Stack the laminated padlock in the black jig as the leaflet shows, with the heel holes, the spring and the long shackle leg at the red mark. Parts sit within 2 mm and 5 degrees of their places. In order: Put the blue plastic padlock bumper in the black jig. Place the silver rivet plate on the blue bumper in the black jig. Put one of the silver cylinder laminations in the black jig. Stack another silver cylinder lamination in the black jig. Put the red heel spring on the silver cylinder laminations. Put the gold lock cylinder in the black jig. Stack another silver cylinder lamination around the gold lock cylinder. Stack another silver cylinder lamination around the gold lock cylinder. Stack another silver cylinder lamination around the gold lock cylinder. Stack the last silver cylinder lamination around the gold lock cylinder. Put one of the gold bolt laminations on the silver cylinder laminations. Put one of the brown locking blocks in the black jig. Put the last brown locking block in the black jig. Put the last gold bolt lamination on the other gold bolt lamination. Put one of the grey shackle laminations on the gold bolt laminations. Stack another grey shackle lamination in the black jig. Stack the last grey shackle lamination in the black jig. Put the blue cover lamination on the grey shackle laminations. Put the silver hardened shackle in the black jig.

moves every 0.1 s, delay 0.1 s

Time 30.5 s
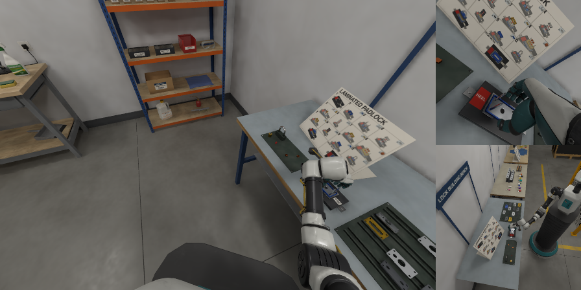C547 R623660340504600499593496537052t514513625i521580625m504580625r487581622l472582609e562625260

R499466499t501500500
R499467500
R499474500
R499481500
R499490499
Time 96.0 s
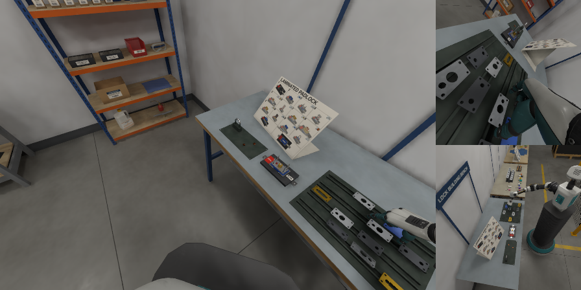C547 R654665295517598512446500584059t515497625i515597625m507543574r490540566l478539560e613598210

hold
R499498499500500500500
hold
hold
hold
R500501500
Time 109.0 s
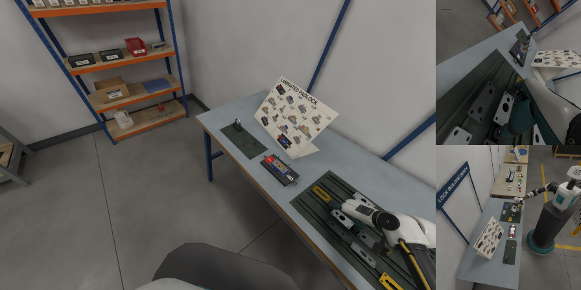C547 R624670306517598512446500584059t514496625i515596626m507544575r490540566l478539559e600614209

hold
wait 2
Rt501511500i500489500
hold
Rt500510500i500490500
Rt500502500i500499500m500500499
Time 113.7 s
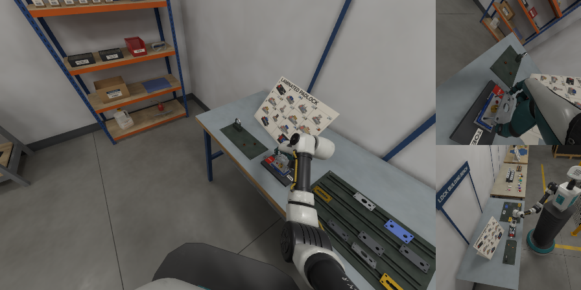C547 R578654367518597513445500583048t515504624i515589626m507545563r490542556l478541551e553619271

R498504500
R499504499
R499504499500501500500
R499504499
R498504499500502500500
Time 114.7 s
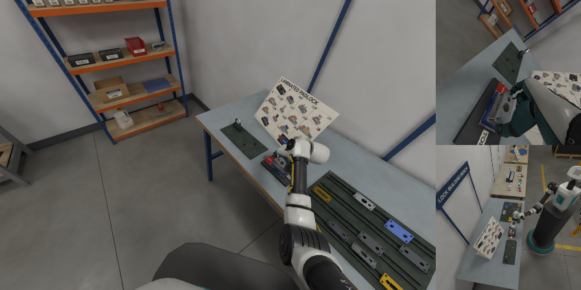C547 R578660367519598512448499586048t515504624i515589626m507545563r490542556l478541551e552620270

R499504499
R499503499
R499502499
R499501500
R499500500
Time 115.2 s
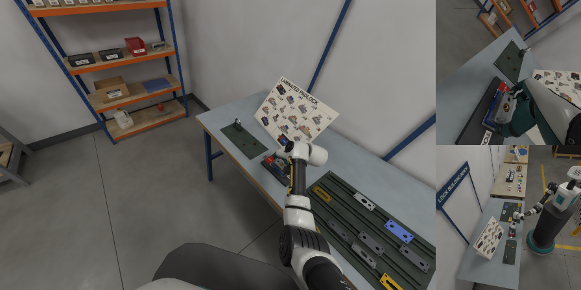C547 R578662367519598512449500586048t515504624i515589626m507545563r490542556l478541551e552621270

R499500499
R498500499
R498500499500499500500
R499500500500498500500
R499500499500497500500
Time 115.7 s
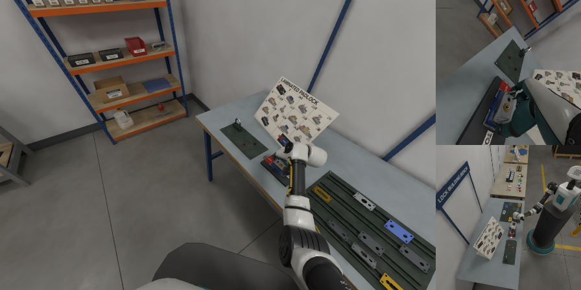C547 R578663367519598512448499586048t515504624i515589626m507545563r490542556l478541551e552621270

R499501499500497500500
R499502499
R499502500
R499501499
R499500499
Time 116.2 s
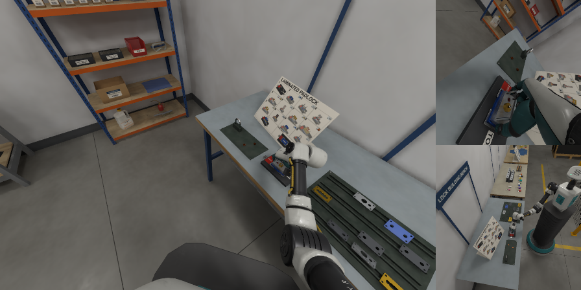C547 R578665367518598512445500584048t515504624i515589626m507545563r490542556l478541551e553620270

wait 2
Rt500510500i500490500
R499498499t500501500i500499500
Rt500498500i500502500
R499497500t500496500i500504500
R499496500t500493500i500506500m500499502r500499502l500500502
R499494499t500495500m500499506r500499504
R498491499l501498505
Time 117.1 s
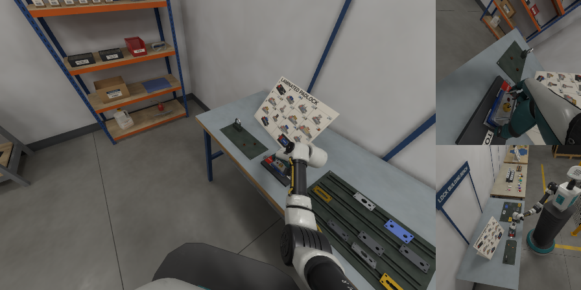C547 R578664367518598512445500584058t515497624i515596625m507544564r490542557l478541552e553620270

R498487499m500500506r500499506l500499503
R499478500m500500506l501499505
R499471500r500499505l501499504
R499467500t500501500r500500502
R499468499r500500501
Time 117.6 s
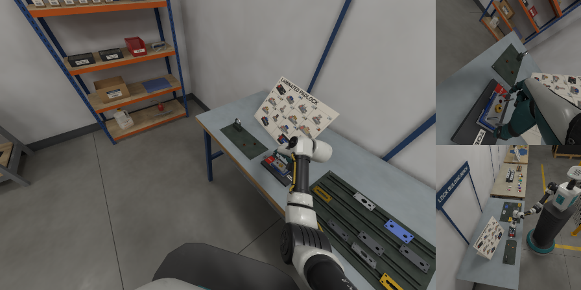C547 R578655367518598513445499584059t515496624i515597625m507544573r490540565l479539559e553620271

R499474499
R498482499
R498491500
R499496500
hold
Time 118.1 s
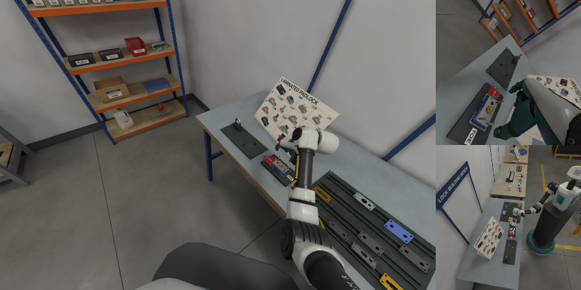C547 R578646367518598512445500584058t515497624i515597625m507544574r490540566l479539559e553618273

hold
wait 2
Rt500499500i501501500m499500505
Rt500496500i504504500m499505523
Rt500493499i507507499m498528543
Rt500493499i507507499m497551542
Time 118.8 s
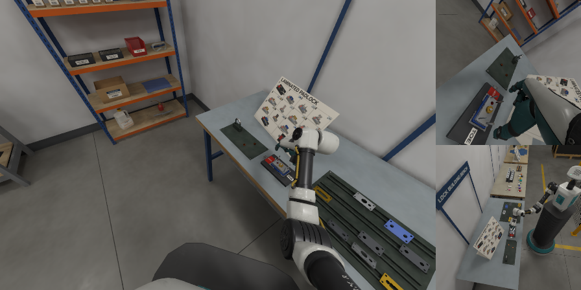C547 R578646367518598512445500584064t515494624i518600625m506546591r490540566l479539559e553618273

Rt500495499m500550524
Rm503532506
Rm503516500
hold
hold
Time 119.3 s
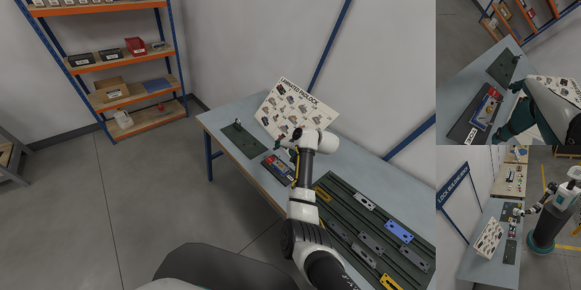C547 R578646367518598512445500584096t515488623i523606624m506605625r490540566l479539559e553618273

R502498497500502500500t500506501i500497501m500496500
R507499494501504501500t500516501i500488501m500487500
R514500491501508502500t500515501m500487500
R521502488501512503500t500512500i500489500m500488500
R528504485502516503500t500511500i500489500m500488500
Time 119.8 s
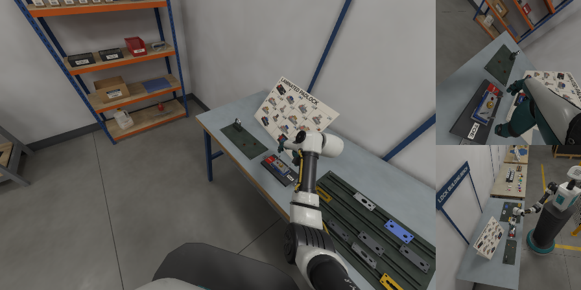C547 R582646365517598512452498588075t515503624i523594625m506593625r490540566l479539559e555619271

R534506481502520504500t500507500i500488500m500489500
R541507477502524505500t500505500i500496500m500495500
R546507475502526505500i500496500m500497500
R548508474501527505500t500504500i500499500
R548508473501528505500t500501500i500497500
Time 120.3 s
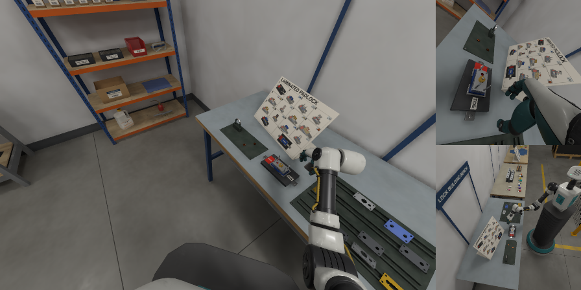C547 R605651353512599508496492600053t515513624i523582626m506581625r490540566l479539559e568625257

R548507473501529505500t500506500i500497500m500497500
R549507473501529505500t500499500i500499500m500499500
R549507474500529505500
R548508473499529504500m500501500
R548507474499528503500
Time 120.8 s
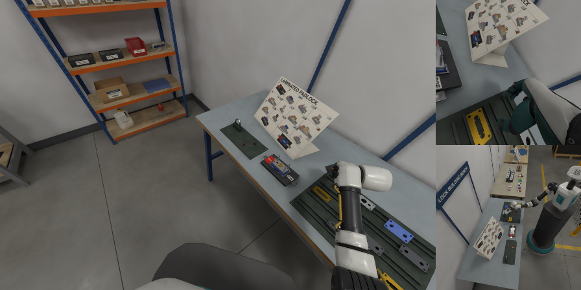C547 R628656340506600505542493590051t515514624i523580626m506580625r490540566l479539559e577625248

R547508474499528503500
R543509477499526503500
R537510480499522503500
R530510483499518502500
R524510486499515501500
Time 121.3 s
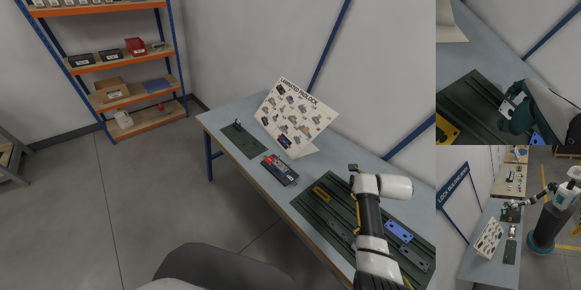C547 R652662327500600501579499561052t515513624i523580626m506580625r490540566l479539559e587621245

R516508490499510500500
R510504493499507500500
R504501496
hold
hold
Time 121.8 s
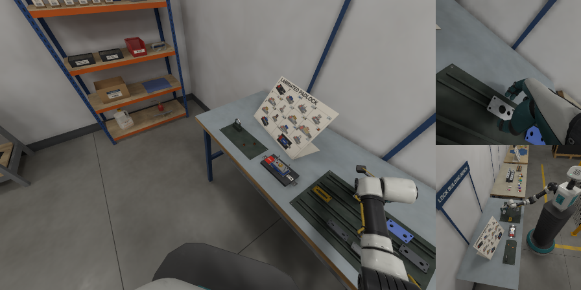C547 R657665324500600500586500551052t515513624i523580626m506580625r490540566l479539559e588619247

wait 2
R499501500
R499504500
R499507500
R499509500
R498508500
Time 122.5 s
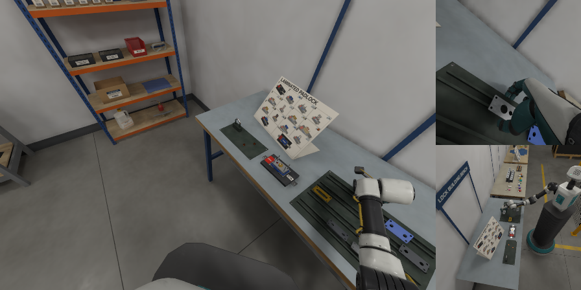C547 R658668325500600500586500552052t515513624i523580626m506580625r490540566l479539559e588620248

R498505500
hold
hold
R499498500
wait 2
R499498499t500512500i500488500m500488500
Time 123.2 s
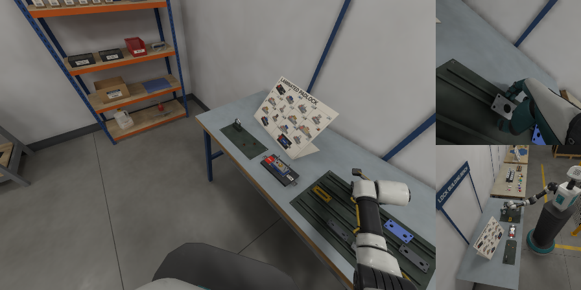C547 R657670325500600500586500552052t515513624i523580626m506580625r490540566l479539559e587620248

hold
Rt500503500i500499500m500499500
Rt500508498i500499499m500499499r500500499l500500499
Rt501517496i499494498m500494497r500500497l500500497
Rt502520495i499490498m500490497l501500497
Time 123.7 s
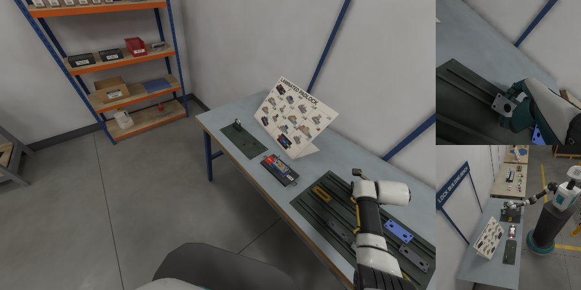C547 R657670325500600500586500552036t515523624i523573625m506573625r490540564l479539558e587620248

Ri499490498r500500497l501501497
Rt501520495i499488498m499489497r500500497l501501497
hold
Rr500501497l500500498
R498494499501499500500l500500498
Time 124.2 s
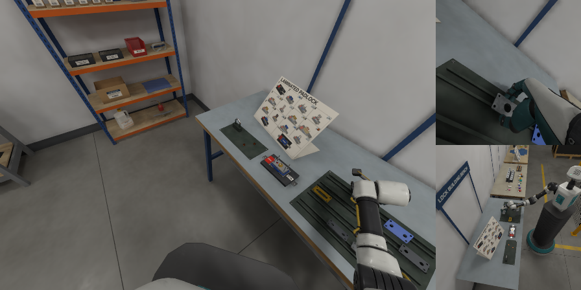C547 R657670325500600500586500552035t515523624i523572625m506572625r490540560l479540554e587620248

R497488497500496500500
R496482494500492500500r500501498l500501498
R495478492500487500500
R494478490500482500500
R491480487500477500500r500501499l500501499
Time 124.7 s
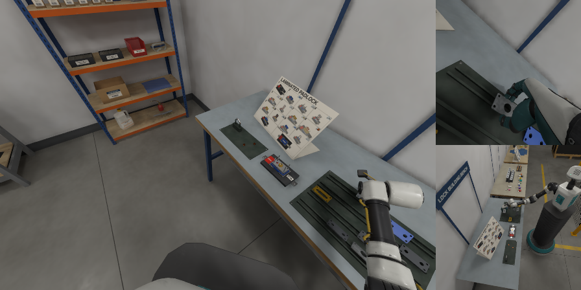C547 R656663322500600500575500566035t515522624i523572625m506572625r490542557l478541551e591620240

R489484485500472500500
R488487483500468500500
R487489481500465500500
R486490480500463501500
R486490480500462501500
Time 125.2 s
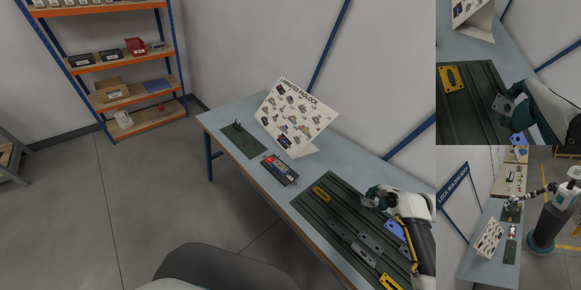C547 R650657314501600500527500596035t515522624i523572625m506572625r490542556l478542551e603612221

R486490480500462501500
R487489480500462501500
R487489481500463501500
R487490481500463501500
R486490480500462501500
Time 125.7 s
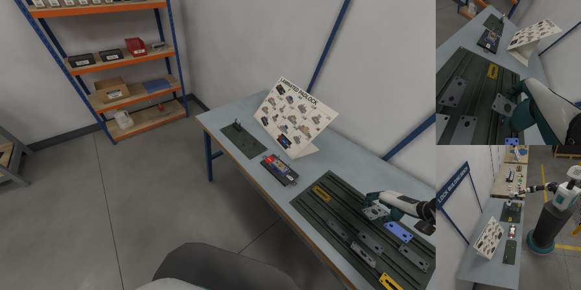C547 R644653305501600500468501595035t515522624i523572625m506572625r490542556l478542551e612601214

R486490480500462501500
R487490481500463501500
R488490482500466501500
R489491484500469501500
R491492486499474500500
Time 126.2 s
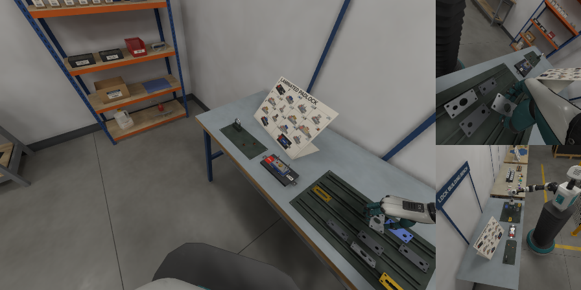C547 R637649294500600501414500552035t515522624i523572625m506572625r490542556l478542551e614597219

R492493489499479500500
R493495491500484500500
R495497494500489500500
R497498496499494500500
hold
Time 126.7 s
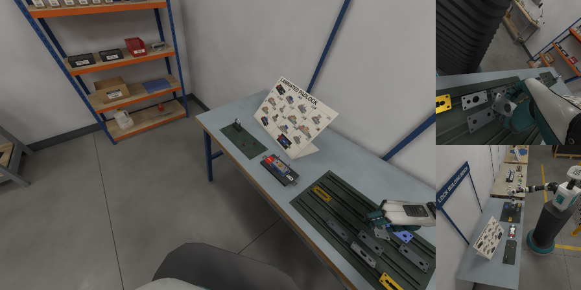C547 R634647290500600501404500528035t515522624i523572625m506572625r490542556l478542551e614598222

hold
hold
B500499503
B499497510
B498494520
B497491531
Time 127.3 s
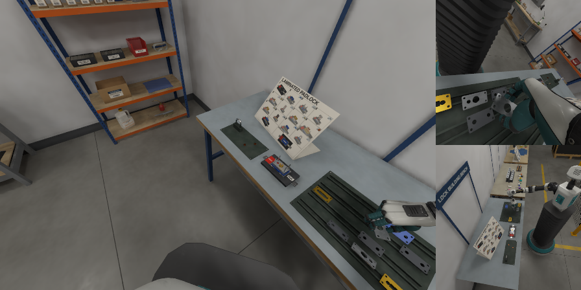C547 R635647290500600500404500527035t515522624i523572625m506572625r490542556l478542551e615598223

B497488541
B496485551
B496482560
B495480567
B495479572
